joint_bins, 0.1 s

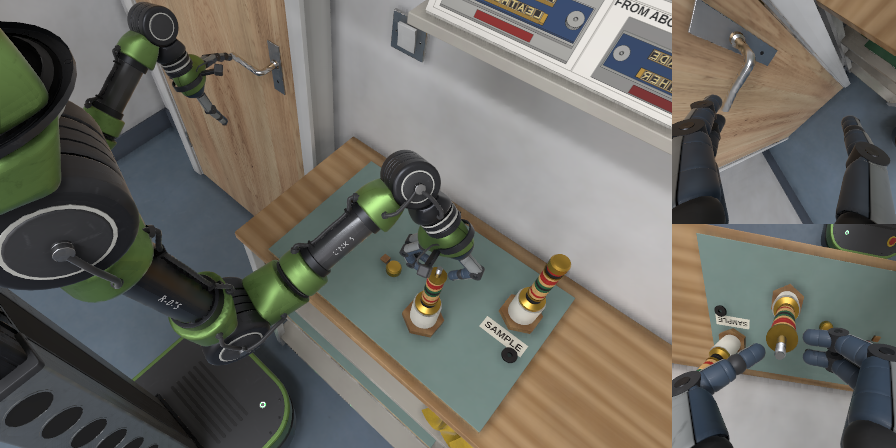R joints 15 6 112 -36 -92 -130, 487 -405 1020, 1 -5 -100, -25 97 -5, 37, tips 0 -27 130, 12 26 131, -12 26 131. L joints 9 0 121 18 -116 28, 530 258 1037, 64 10 -76, -61 -53 -59, 126, tips 0 75 145, 12 -74 147, -12 -74 147. Torso joints 742. Base. Camera 80 -552 1775, 39 39 -83, 68 -73 -2

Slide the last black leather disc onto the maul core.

128 134 118 128 131 130 73 128 128 128 128 128 128 128 128 128 128 128 128 128 128 128 255 128 128 128 128 128 128 128 128 128 128 128 128 128
